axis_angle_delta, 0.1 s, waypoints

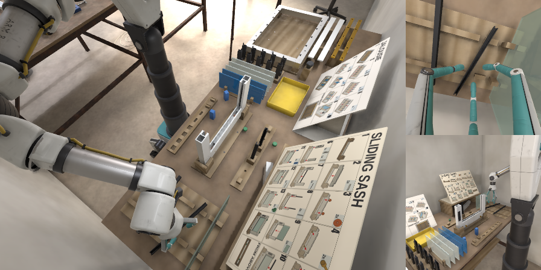R 463 -546 872, 0 0 -100, 95 -33 0, 53, tips 0 -33 199, 28 17 199, -29 17 200. Base. Camera 610 -532 1590, -31 40 -86, 86 51 -7

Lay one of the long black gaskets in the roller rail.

position: 0.0 0.0 -0.8; rotation: -0.06 -0.10 0.99 0.9; gripper: 3.6; thumb: 0.0 0.8 0.0; index: -0.6 -0.3 0.0; middle: 0.6 -0.3 0.0
base: 0.0 0.0 0.0
